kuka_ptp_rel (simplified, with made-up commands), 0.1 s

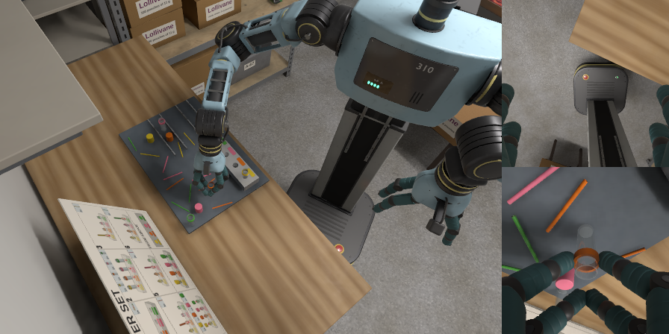R joints -7 57 -5 114 -126 72 92, 442 -344 65, 32 12 -94, -36 93 0, 16, tips 19 -15 131, 19 17 131, -19 6 131, -19 -6 131. L joints 102 37 -76 102 -76 109 -22, 434 126 370, 0 0 -100, 0 -100 0, 112, tips 19 66 131, 19 -66 131, -19 -66 131, -19 66 131. Torso joints 783. Base. Camera 830 -38 965, -48 -22 -85, -48 88 4

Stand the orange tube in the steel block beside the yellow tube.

R: PTP_REL {A1 -0.47, A2 0.77, A3 1.29, A4 1.34, A5 0.88, A6 0.98, A7 0.65}
R: GRIP(1.2)
